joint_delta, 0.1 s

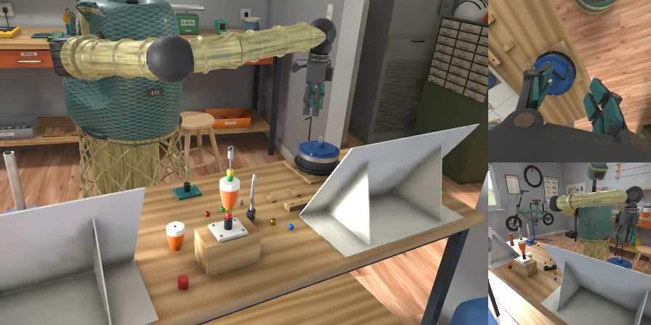R joints 99 -8 94 82 98 94 -126, 607 362 199, 1 1 -100, -59 81 0, 67. Torso joints 556. Camera 1502 -578 613, -72 54 -44, 58 81 5

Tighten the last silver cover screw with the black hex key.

R488500502502490501266500
